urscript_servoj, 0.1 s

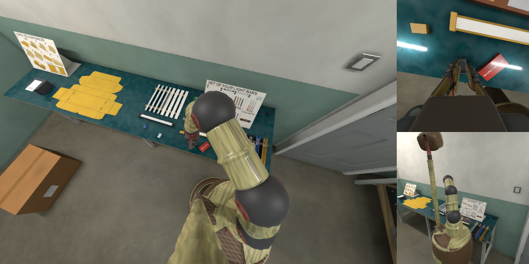R joints -60 28 38 97 0 17 32, 278 427 774, 0 0 -100, 48 -88 0, 19. Torso joints 256. Base. Head 31 66. Camera 25 229 1723, 34 21 -92, 52 -85 0
servoj([-1.0458, 0.4906, 0.6625, 1.6873, -0.0080, 0.2993, 0.5582])
rq_move(218)
set_torso([0.256])
set_base([0.000, 0.000, 0.0000])
set_head([0.5480, 1.1541])

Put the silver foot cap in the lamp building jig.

rq_move(236)
